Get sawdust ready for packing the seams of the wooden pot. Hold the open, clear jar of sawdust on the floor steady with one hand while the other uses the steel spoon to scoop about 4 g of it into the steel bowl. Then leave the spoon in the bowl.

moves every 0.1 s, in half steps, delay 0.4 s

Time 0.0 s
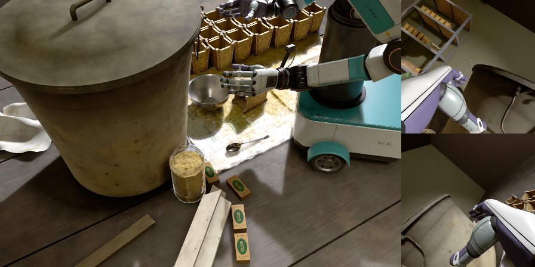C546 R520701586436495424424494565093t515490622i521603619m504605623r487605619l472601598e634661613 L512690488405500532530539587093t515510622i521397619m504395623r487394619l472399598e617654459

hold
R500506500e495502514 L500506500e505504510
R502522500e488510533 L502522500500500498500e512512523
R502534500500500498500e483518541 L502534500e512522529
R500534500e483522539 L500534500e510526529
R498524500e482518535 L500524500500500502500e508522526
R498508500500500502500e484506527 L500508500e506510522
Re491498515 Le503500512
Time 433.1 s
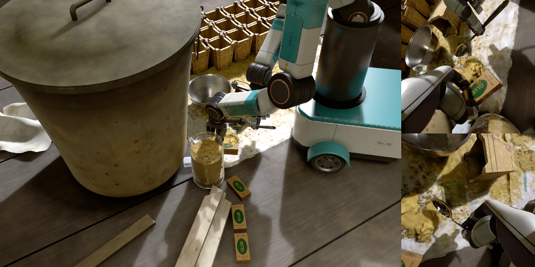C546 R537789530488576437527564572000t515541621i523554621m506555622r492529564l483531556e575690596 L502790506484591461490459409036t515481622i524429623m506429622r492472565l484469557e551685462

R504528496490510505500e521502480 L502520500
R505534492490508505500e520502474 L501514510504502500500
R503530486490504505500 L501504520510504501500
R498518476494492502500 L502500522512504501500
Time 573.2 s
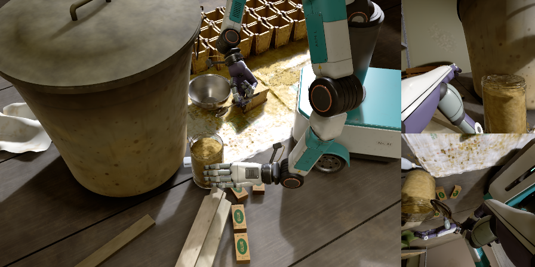C546 R520734503487509401563578499000t515541621i524553621m506555623r492529564l483531556e534671619 L505765458439562549579549536093t515536605i521372601m504370605r487369601l469377578e572672440

L486498503527512478500
L486498503524512476500
L488498501520512476500
L492498501519510479500
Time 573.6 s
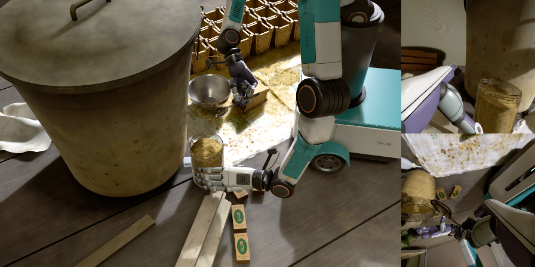C546 R520734503487509401563578499000t515541621i524553621m506555623r492529564l483531556e534671619 L502764459453554570588532535093t515536605i521372601m504370605r487369601l469377578e564671437

Rt503511496m500495498 L494498500513506485500
R500500500 L494500500507504491500
L498500500504502496500
hold
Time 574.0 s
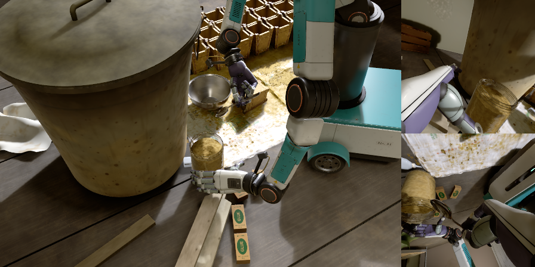C546 R520734504487509401563578498000t515541621i524553621m506555623r492529564l483531556e534671619 L500763460469547583595510530093t515536605i521372601m504370605r487369601l469377578e557670435

hold
R495498482498504500500 L495506514t500499501i500501501m500501501r500502502l501502502
R487498465498508502500 L490516529t500495503i500504504m500505504r500506505l501504505
R485498455498510502500 L487526543t500492506i500508507m500508507r500509507l502506508
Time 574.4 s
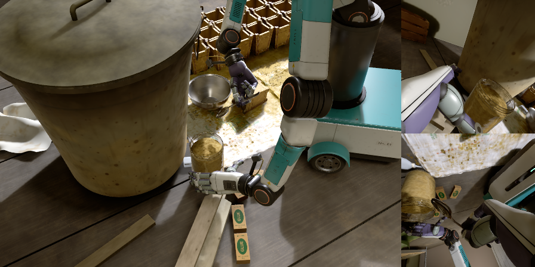C546 R520734504487509401563578499000t516541621i524553621m507555623r492529564l483531556e534671619 L499763460475543587596500527093t515536605i521372601m504370605r487369601l469377578e554669435

R483498453498512500500 L485530549t500491508i500510508m500510508r500510508l502507508
R482498449498512500500 L484526551t500488508i500511508m500510508r500511508l502508508
R482498449498512502500 L483520547t500489506i500511508m500511508r500511508l501508508
R482500449498512502500 L489512539t500490505i500510507m500511507r500511507l500509507
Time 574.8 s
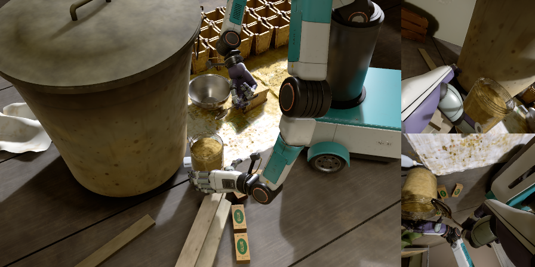C546 R519734500484508402563578496000t516541621i524553621m507555623r492529564l483531556e533672616 L498765463475543587596500527093t515535606i521373602m504372606r487372603l469379581e553671437

R482500449498510500500 L492508529i500510506m500511506r500511506l500510507
R482498451498510500500e489502455 L495502512500500500500t500502501i500510505m500511504r500511503l500509506
R483498453498512500500e487500457 L498500504t500512493i500499499m500511502r500510501l501508505
R485498461500510500500 L498500500t500503498i500500499m500497499r500501500l500502501
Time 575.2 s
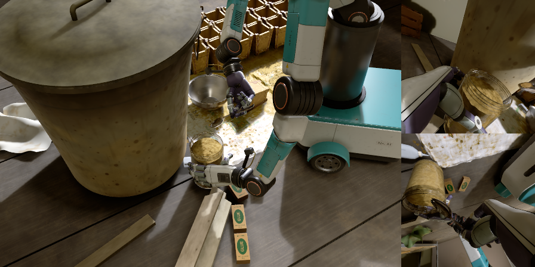C546 R514733489475506403561578489000t516541621i524553621m507555623r492529564l483531556e532674607 L494771474475543587596500527093t515522616i521386613m504385616r488385614l472389591e551677445

R492498472500506500500 Lt500495501i500502500m500496499
R495498486 L496500498t500486505i500508504m500499501r500498500l500499500
Lr500501500l500501501
R500500500 Lt500491502i500507503m500504502r500503500l500502501
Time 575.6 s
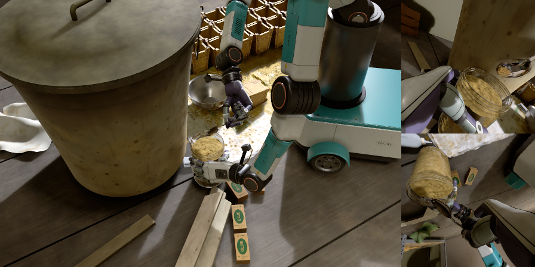C546 R510733478467504406560578483000t516541621i524553621m507555623r492529564l483531556e530675597 L493772478475543587596500527093t515522618i521395618m504398623r488400619l472400599e551678446

L500498500t499490502i499513504m500507501r500506500l500504502
Lm500506500
Li500510503
Lt499490501
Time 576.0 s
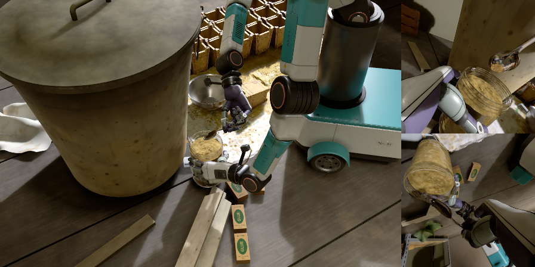C546 R509733474465504406560578481000t516541621i524553621m507555623r492529564l483531556e530675593 L492772477475543587596500527093t516515620i521395618m504396623r488398619l472401600e550678447

hold
hold
hold
hold
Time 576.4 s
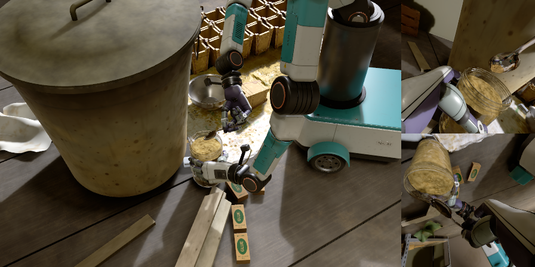C546 R509733474465504406560578481000t516541621i524553621m507555623r492529564l483531556e530675593 L492772477475543587596500527093t515514620i521397619m504399623r488404619l472404602e550678447

R498500500
hold
hold
hold
Rt502511495i499495498m499495497 Lt499493501
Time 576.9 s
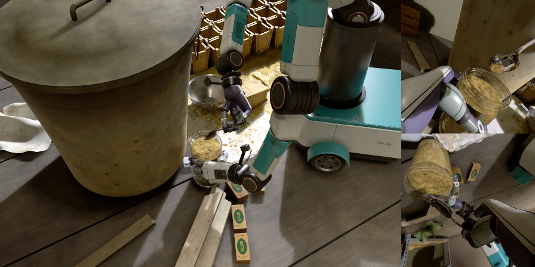C546 R509733474465504406560578481000t516541621i524553621m507555623r492529564l483531556e530675593 L492772477476543587596500527093t516513620i521397619m504399623r488404619l472405602e550678447

hold
hold
hold
hold
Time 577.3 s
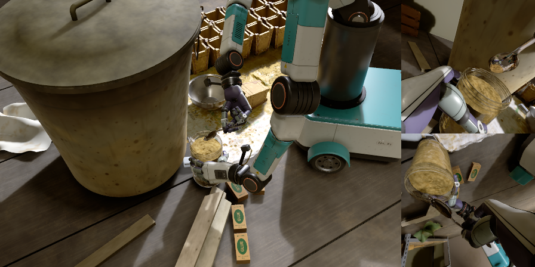C546 R509733474465504406560578481000t516541621i524553621m507555623r492529564l483531556e530675593 L493772477475543587596500527093t515513620i521397619m504399623r488404619l472405602e550678447

Lt500499500i501497499m500494499r500502501l501499499
Li501498499
Lt500499500i502498499m500494499l501500500
Li502498499m500496499r501502501l500502501
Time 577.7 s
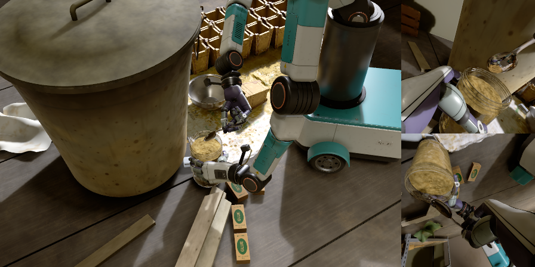C546 R509733474465504406560578481000t516541621i524553621m506555622r492529564l483531556e530675593 L492772477475543587596500527093t515513620i521398619m504399623r488404619l472405602e550678447

Li501495498m500498500
Li500495498r501502501l500500501
Lt500499500i499495497m500499500
hold
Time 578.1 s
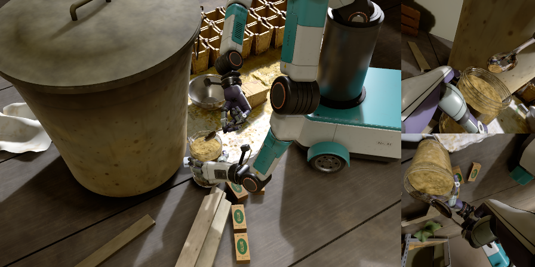C546 R508733474465504406560578481000t516541621i524553621m506555622r492529564l483531556e530675593 L492772477475543587596500527093t516514620i523395618m504393622r488403620l473404601e550678447

hold
hold
hold
hold
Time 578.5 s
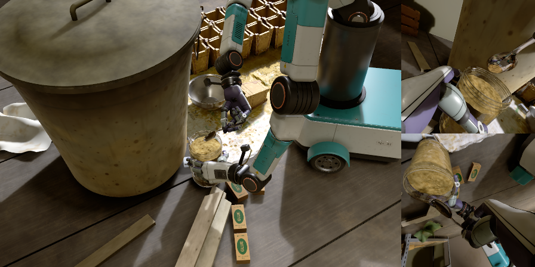C546 R509733474465504406560578481000t516541621i524553621m506555622r492529564l483531556e530675593 L492772477475543587596500527093t516514620i523389615m504391622r488402620l472405602e550678447

hold
L500500504
L503500508
L501498512
